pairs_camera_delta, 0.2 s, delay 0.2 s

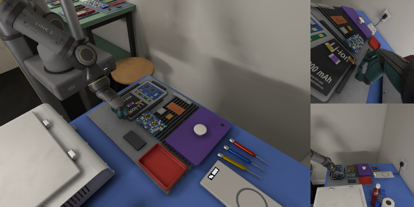R -118 44 624, 3 70 71, 71 48 -51, 3, tips 15 27 91, 17 48 92, 6 38 53. Base. Camera 501, -3 -70 -71

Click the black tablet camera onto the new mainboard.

position x=+74 y=-55 z=+41 grip=-3 thumb thumb_x=+1 thumb_y=+10 thumb_z=-4 index index_x=+1 index_y=-8 index_z=-5 middle middle_x=+0 middle_y=+0 middle_z=+0 | base forward=+0 left=+0 turn_left=+0.0
